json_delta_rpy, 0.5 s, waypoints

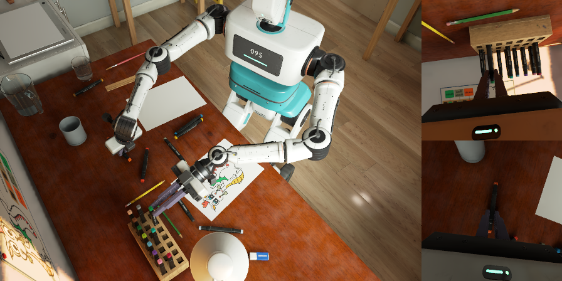R 620 -278 20, -5 -37 -93, -99 15 0, 14. L 761 41 142, 88 -29 -37, 31 95 -2, 14. Base. Camera 1034 441 1133, -48 -34 -81, -60 80 2

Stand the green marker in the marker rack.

{"right": {"position": {"x": -0.1, "y": 0.0, "z": -4.0}, "rotation": {"roll": 0.0, "pitch": 0.1, "yaw": 0.0}, "grip": 0.00}, "left": {"position": {"x": -0.7, "y": 0.6, "z": -4.9}, "rotation": {"roll": 0.3, "pitch": 0.6, "yaw": 0.0}, "grip": 0.00}, "base": {"forward": -0.1, "left": 0.0, "turn_left": 0.0}}
